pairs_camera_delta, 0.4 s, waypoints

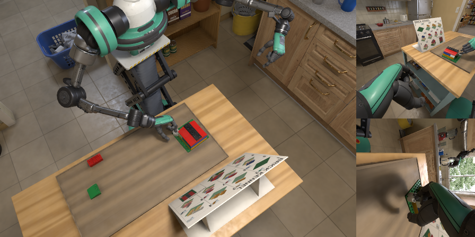R -31 72 1208, 47 74 48, 63 -66 41, 25, tips 15 18 125, 14 72 125, 7 43 74, -10 40 66, -22 39 59. L 406 -285 1254, -53 53 66, -21 -84 50, 38, tips 15 -10 124, 15 -84 125, 6 -43 74, -10 -40 66, -21 -39 59. Base. Camera 2014, -4 -50 -86

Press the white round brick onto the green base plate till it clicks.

R: position x=-1 y=+10 z=+13 rotation rx=+0.1 ry=-1.0 rz=+0.6 grip=+2 thumb thumb_x=+0 thumb_y=+0 thumb_z=+0 index index_x=+2 index_y=+4 index_z=+1 middle middle_x=+0 middle_y=+0 middle_z=-1 ring ring_x=+0 ring_y=+0 ring_z=+0 little little_x=+0 little_y=+0 little_z=+0 | L: position x=+1 y=+2 z=+0 rotation rx=-0.2 ry=-0.2 rz=+0.1 grip=+1 thumb thumb_x=+0 thumb_y=+0 thumb_z=+0 middle middle_x=+0 middle_y=+0 middle_z=+0 ring ring_x=+0 ring_y=+0 ring_z=-1 little little_x=+0 little_y=+0 little_z=+0 | base forward=+0 left=+0 turn_left=+0.0
